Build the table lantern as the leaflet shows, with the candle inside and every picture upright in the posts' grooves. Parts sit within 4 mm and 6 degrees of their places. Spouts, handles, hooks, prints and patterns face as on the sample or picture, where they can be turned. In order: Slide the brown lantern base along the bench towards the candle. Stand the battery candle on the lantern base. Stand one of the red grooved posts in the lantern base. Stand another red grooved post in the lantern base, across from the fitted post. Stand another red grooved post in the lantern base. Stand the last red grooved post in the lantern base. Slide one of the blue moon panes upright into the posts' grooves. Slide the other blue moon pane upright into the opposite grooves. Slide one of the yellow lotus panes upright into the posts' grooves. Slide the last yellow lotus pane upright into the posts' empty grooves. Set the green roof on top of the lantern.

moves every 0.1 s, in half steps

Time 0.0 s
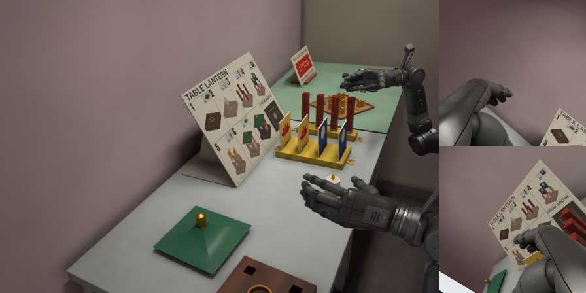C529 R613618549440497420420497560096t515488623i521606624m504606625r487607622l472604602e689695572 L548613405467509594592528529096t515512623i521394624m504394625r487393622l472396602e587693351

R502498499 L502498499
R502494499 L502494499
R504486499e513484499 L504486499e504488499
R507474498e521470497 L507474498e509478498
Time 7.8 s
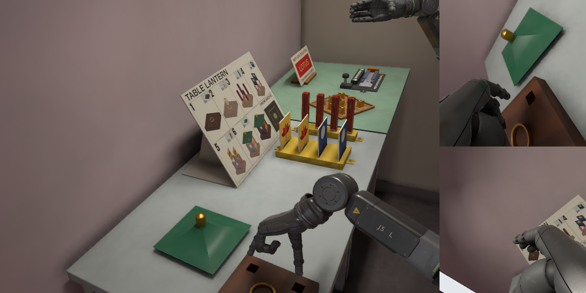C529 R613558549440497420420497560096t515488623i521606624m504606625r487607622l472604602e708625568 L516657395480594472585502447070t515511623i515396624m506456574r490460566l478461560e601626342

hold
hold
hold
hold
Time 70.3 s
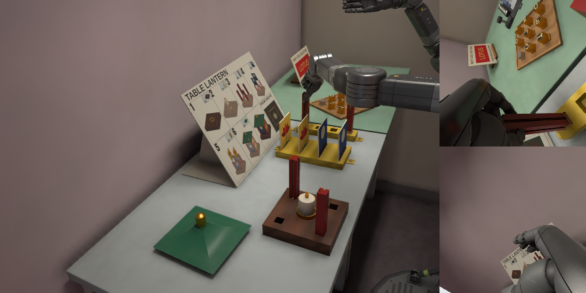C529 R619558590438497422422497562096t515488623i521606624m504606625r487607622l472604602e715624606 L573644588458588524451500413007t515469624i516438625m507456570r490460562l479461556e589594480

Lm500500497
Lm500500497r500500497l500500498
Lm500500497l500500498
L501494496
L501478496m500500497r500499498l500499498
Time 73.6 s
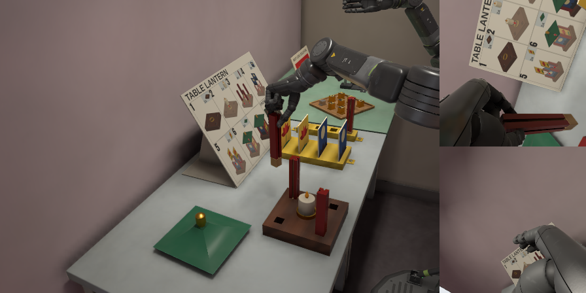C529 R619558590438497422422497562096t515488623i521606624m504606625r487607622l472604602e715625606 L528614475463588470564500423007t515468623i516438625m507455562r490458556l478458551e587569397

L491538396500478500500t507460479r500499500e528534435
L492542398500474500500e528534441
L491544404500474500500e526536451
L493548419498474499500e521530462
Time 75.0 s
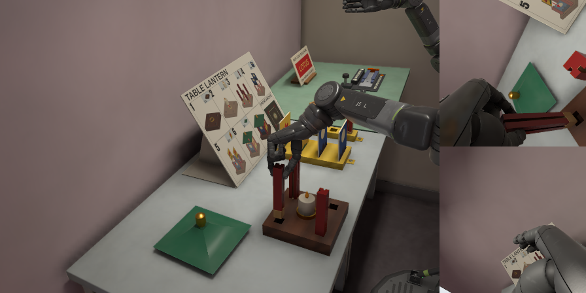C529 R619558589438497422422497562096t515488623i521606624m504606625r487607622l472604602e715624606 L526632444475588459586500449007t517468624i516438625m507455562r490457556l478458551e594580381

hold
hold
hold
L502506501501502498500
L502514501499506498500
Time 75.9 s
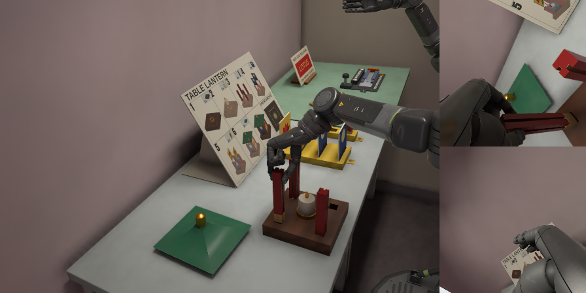C529 R619558589438497422422497562096t515488623i521606624m504606625r487607622l472604602e715624606 L526637445475587459584499446007t516468624i516438625m507455562r490457556l478458551e593581382

L502508501
L502506499
hold
hold
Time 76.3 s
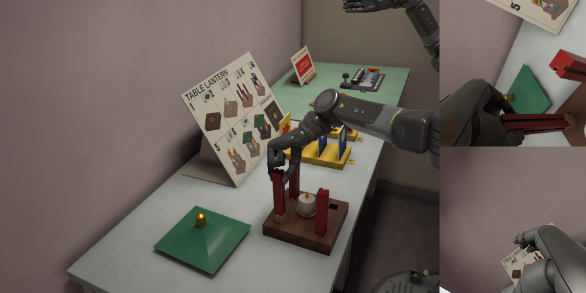C529 R619558590438497422422497562096t515488623i521606624m504606625r487607622l472604602e715624606 L526637446474587459584499446007t514468623i515437625m507455562r490457556l478458551e593581382

L501498498
L501492498
L501486498
L501484498
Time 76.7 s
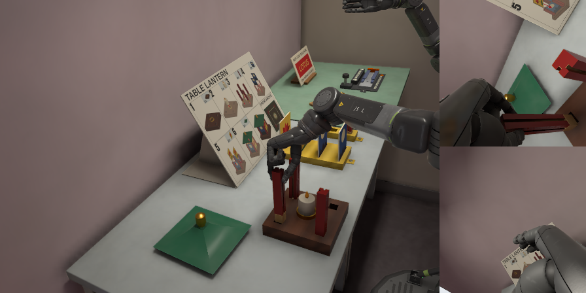C529 R619558589438497422422497562096t515488623i521606624m504606625r487607622l472604602e715624606 L526636445475588459584499446007t515468623i516438625m507455562r490457556l478458551e593581382

L502488499
hold
hold
hold
L500504500503494503500
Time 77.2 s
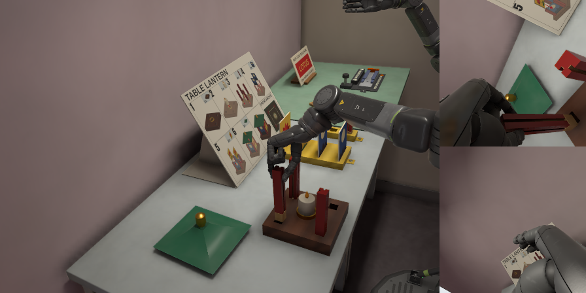C529 R619558589438497422422497562096t515488623i521606624m504606625r487607622l472604602e715624606 L526635445475587459584499446007t515468623i516438625m507455562r490457556l478458551e594580382

L500510500507490506500
L502512501505492505500
L502512501
hold
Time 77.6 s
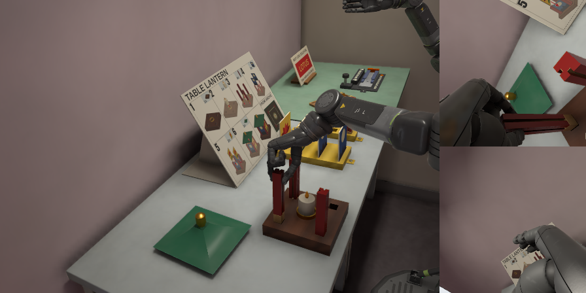C529 R619558589438497422422497562096t515488623i521606624m504606625r487607622l472604602e715624606 L526637445474588460587503450007t515468623i516438625m507455562r490457556l478458551e593581382

hold
Lt507460479
L501500498
L501502498
L501510496501500498500
L500520494
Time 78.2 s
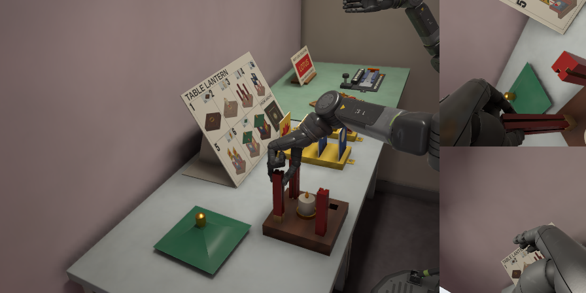C529 R619558589438497422422497562096t515488623i521606624m504606625r487607622l472604602e715624606 L526638445474588460587503450007t515468623i516437625m507455562r490457556l478458551e593582382

L500528494
L500534494499498498500
L500538494e498500501
L500540494499500496500
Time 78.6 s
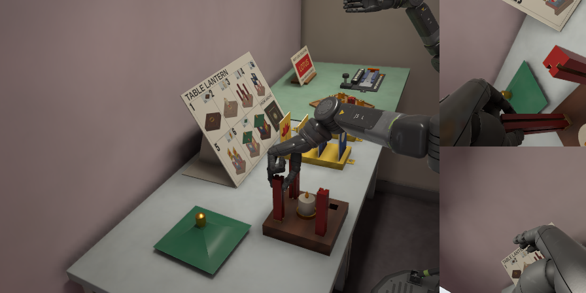C529 R620558590438497422422497562096t515488623i521606624m504606625r487607622l472604602e715624606 L526642445475588460587503451007t514468623i515437625m507455562r490457556l478458551e593582382

L500538494
L500540492
L500544492
L499550489
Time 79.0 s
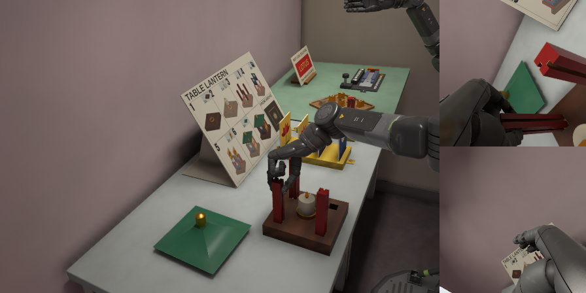C529 R621558590438497422422497562096t515488623i521606624m504606625r487607622l472604602e715624606 L526644445474588460587504450006t513467623i515436625m507455562r490457556l478458551e592583383

L497552487
hold
hold
hold
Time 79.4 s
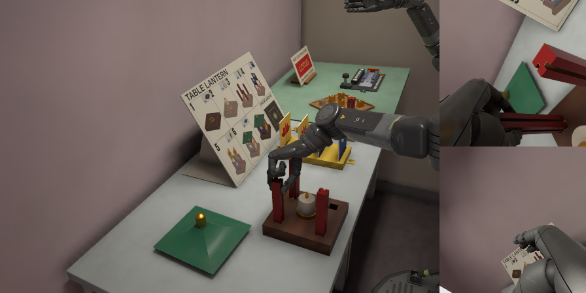C529 R621558590438497422422497562096t515488623i521606624m504606625r487607622l472604602e714624606 L526645445473588461587505450006t512466622i515436625m507455562r490457556l478458551e592583383

L500524492500500494500
L502504499499500498500
L500502500
hold
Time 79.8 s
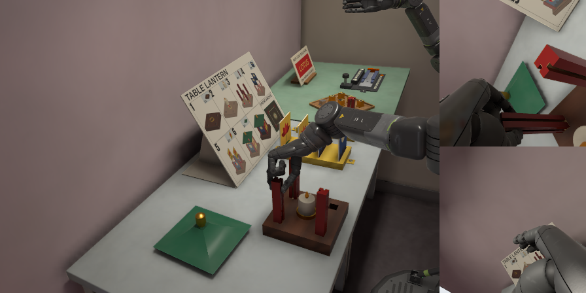C529 R619558589438497422422497562096t515488623i521606624m504606625r487607622l472604602e714624606 L526644446473588460587504451006t513466623i515436625m507455562r490457556l478458551e592583383

L504504499
Lt507462479
L502504499t504470487i506534485
L501500498t501489497i502512497
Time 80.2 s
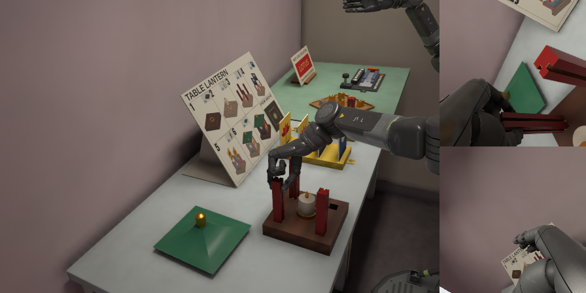C529 R620558590438497422422497562096t515488623i521606624m504606625r487607622l472604602e715624606 L526644446473588460587504450006t514466623i515436625m507455562r490457556l478458551e592583383

L501496498t500501500i500499500
L501494496t500501500
L501490496t500501499i500498499
L502486499t500501500i500498500
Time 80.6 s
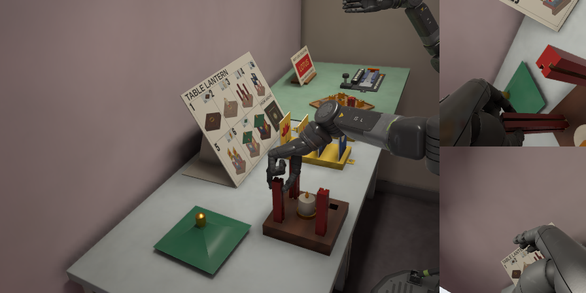C529 R619558589438497422422497562096t515488623i521606624m504606625r487607622l472604602e715624606 L526643445474588460587503450010t514469623i515433625m507455562r490457556l478458551e593583382

L502480501t500507500i500495500m500501502r500501501l500501501
L502470501t501510501i500491500m500501506r500502504
L502458501502502501500i500494500m500500507r500501503l500501504
L505450505500510500500t501505501i500498500m500500506r500501507l501503505e511484489
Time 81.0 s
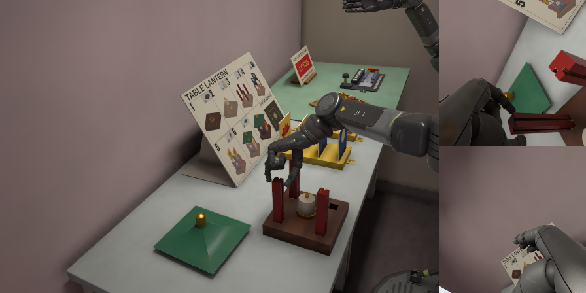C529 R619558589438497422422497562096t515488623i521606624m504606625r487607622l472604602e715624606 L526637446473588461586504450022t515478624i515425625m507456567r490459559l478459552e594582382

L511448511500518500500i500502500m499500506r500501505l501502506
L527448532500526500500r500501505l501500503
L543454555500534500500r500500502l500499503
L554464575498536499500m500500502r500500502l501500502
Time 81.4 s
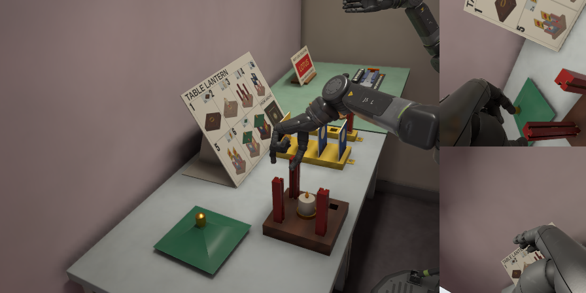C529 R619558589438497422422497562096t515488623i521606624m504606625r487607622l472604602e715624606 L531627452467588466576504435023t515480624i515427625m506456573r490460565l478461558e595579380

L560476585498534499500l500500502
L563488588498530499500e479474534
L563496588501528498500e476472541
L563498588501526498500e474472549
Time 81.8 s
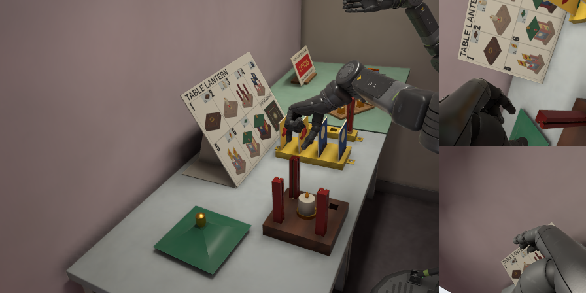C529 R619558590438497422422497562096t515488623i521606624m504606625r487607622l472604602e715624606 L543624471460588473559503420023t515479624i515427625m506456574r490460566l478461560e591574387

L565498588501528498500e473478553
L565496588500528500500e474478559
L563498588500526500500e474476565
L565498588501526498500e475478568
